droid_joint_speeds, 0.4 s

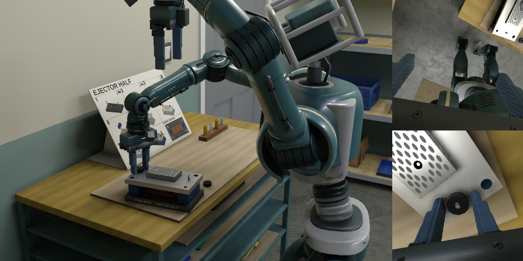R joints 106 4 -118 67 -64 73 86, 533 -4 99, 1 0 -100, 51 86 0, 35. L joints -15 147 54 79 145 -115 38, 347 230 496, 0 0 -100, 0 -100 0, 110. Torso joints 412. Base. Camera -13 1266 713, 26 -91 -34, -96 -27 0

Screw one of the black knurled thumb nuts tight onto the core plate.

[-0.11, 0.05, 0.20, -0.01, -0.19, 0.12, -2.00, 0.68, 0.00, 0.00, 0.00, 0.00, 0.00, 0.00, 0.00, 0.00, 0.000, 0.000, 0.000, 0.000]
